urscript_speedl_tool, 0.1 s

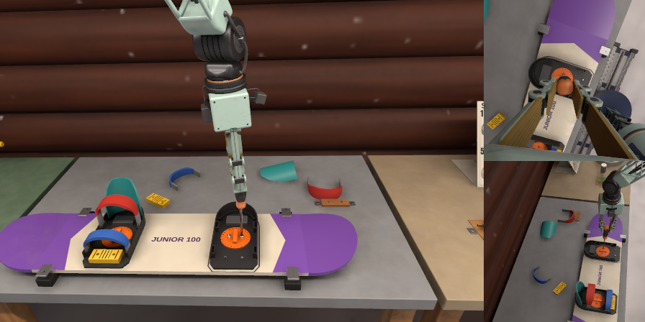R -25 474 712, 7 100 0, 14 -1 -99, 32. Camera 717, -2 51 86, 100 3 0

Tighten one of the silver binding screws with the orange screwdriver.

speedl(in_tool([0.006, 0.001, 0.001, -0.11, 0.00, 1.51]), a=5)
rq_move(230)
